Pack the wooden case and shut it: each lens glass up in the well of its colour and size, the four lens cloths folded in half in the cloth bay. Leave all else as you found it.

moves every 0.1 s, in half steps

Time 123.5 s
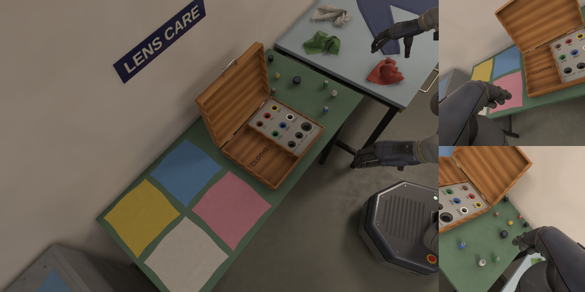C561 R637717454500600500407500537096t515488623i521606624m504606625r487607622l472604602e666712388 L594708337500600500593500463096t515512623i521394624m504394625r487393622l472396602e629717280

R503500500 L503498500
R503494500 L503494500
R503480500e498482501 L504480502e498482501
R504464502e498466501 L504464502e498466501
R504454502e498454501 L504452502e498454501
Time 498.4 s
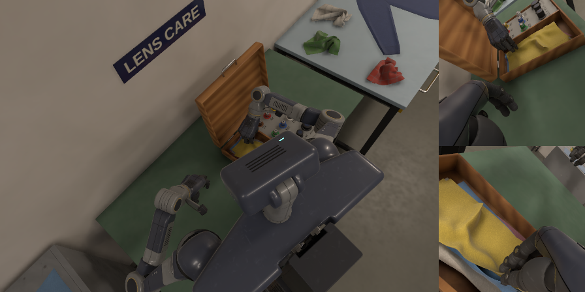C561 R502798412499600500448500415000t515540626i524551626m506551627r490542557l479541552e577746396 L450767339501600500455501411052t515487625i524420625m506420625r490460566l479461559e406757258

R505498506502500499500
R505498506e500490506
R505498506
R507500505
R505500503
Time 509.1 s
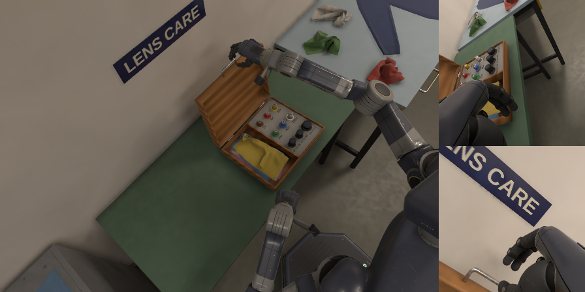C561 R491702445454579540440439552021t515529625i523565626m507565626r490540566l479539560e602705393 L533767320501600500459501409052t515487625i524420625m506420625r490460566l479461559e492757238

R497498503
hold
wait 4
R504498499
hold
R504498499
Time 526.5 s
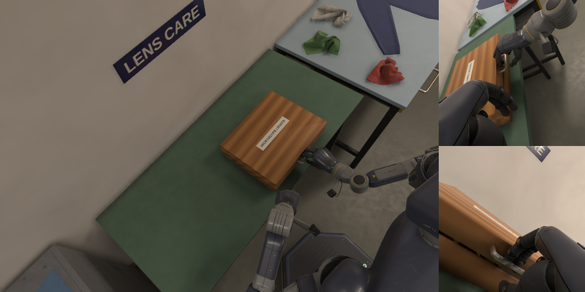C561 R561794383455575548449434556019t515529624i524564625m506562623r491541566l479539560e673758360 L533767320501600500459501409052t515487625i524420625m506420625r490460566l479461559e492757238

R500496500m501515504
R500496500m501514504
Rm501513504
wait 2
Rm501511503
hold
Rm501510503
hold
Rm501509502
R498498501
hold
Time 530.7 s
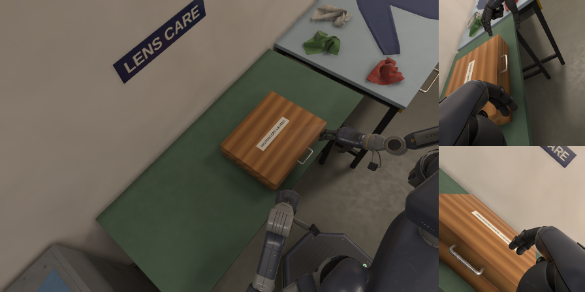C561 R583771388461589523422455543083t515497625i524595625m506595626r491541566l479539560e689696366 L533767320501600500459501409052t515487625i524420625m506420625r490460566l479461559e492757238

R538476523493476485500
R539480524494476484500
R538480525495476485500
R537480524495476485500e525536465
R535480522494476487500e516530481
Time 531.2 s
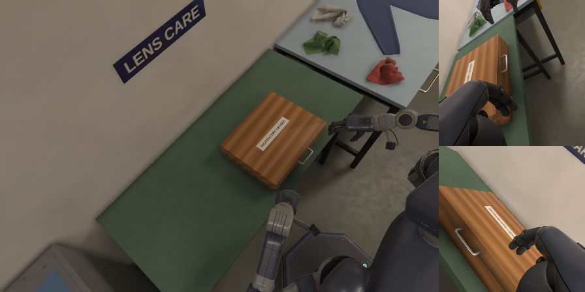C561 R594765394471595511408469525083t515497625i524596625m506595626r491541566l479539560e697696351 L533767320501600500459501409052t515487625i524420625m506420625r490460566l479461559e492757238

R533482519494480487500e506516495
R526484515495482488500
R520488511498486491500
R516490510499488493500
R512492508498492494500
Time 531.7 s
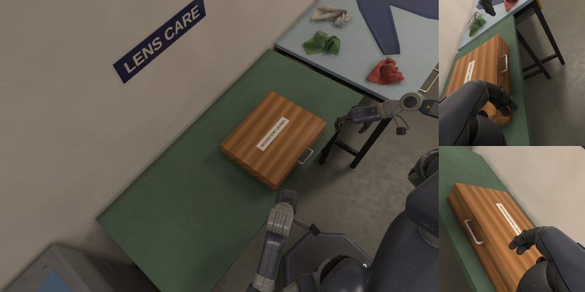C561 R601762398478598504403478513083t515497625i524596625m506595626r491541566l479539560e697698351 L533767321501600500459501409052t515487625i524420625m506420625r490460566l479461559e492757238

R508494503497494497500
hold
hold
hold
hold
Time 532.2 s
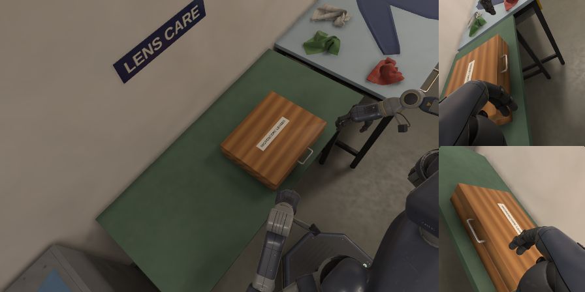C561 R601761399479598503403479511083t515497625i524596625m506595626r491541566l479539560e697698352 L533767320501600500459501409052t515487625i524420625m506420625r490460566l479461559e492757238

hold
R500500497
hold
hold
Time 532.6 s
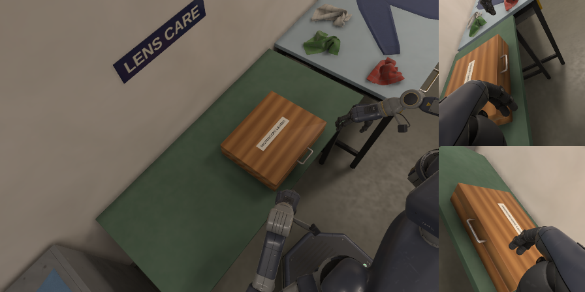C561 R601762399479598502403479511083t515497625i524596625m506595626r491541566l479539560e697698352 L533767321501600500459501409052t515487625i524420625m506420625r490460566l479461559e492757238

hold
hold
hold
hold
hold
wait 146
done
